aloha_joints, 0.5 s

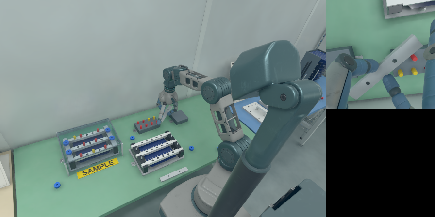R joints 66 -72 35 77 1 68 -30, 586 -112 122, 1 -1 -100, 82 57 0, 17, tips 0 -18 157, 107 0 152, 0 18 157, -103 0 153. Torso joints 550. Base. Camera -150 453 921, 62 -45 -64, -52 -85 10
[1.160, -1.255, 0.606, 1.345, 0.020, 1.181, -0.525, 0.11, 0.000, -0.018, 0.157, 0.107, 0.000, 0.152, 0.000, 0.018, 0.157, -0.103, 0.000, 0.153, 0.550, 0.000, 0.000, 0.000]

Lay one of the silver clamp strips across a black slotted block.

[1.461, -1.710, 0.258, 1.787, 0.002, 1.091, -1.169, 0.02, 0.000, -0.012, 0.154, 0.110, 0.000, 0.150, 0.000, 0.007, 0.152, -0.097, 0.000, 0.156, 0.551, 0.000, 0.000, 0.000]
